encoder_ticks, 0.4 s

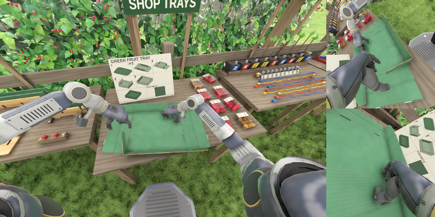R joints 41 45 -68 87 59 -70 -29, 515 -94 -1, 1 0 -100, 52 85 1, 29, tips 16 16 107, 16 77 107, 6 43 74, -10 40 66, -21 39 59. L joints 59 90 -90 103 110 -69 -44, 411 173 119, -2 16 -99, -8 98 16, 49, tips 15 -3 125, 15 -91 125, 6 -44 75, -10 -40 66, -21 -39 59. Torso joints 521. Base. Head -6 49. Camera 109 -7 580, 66 -7 -75, -10 -100 0
2512,2557,1278,3036,2717,1256,1720,29,16,16,107,16,77,107,6,43,74,-10,40,66,-21,39,59,2716,3077,1021,3219,3296,1262,1543,49,15,-3,125,15,-91,125,6,-44,75,-10,-40,66,-21,-39,59,521,0,0,2048,1983,2601

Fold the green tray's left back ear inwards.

2512,2550,1272,3030,2716,1260,1714,31,17,14,107,15,78,108,6,44,74,-10,40,65,-21,39,59,2614,3078,1011,2987,3295,1229,1492,49,16,-3,124,15,-91,125,6,-44,75,-10,-40,67,-21,-39,60,521,0,0,2048,1982,2601
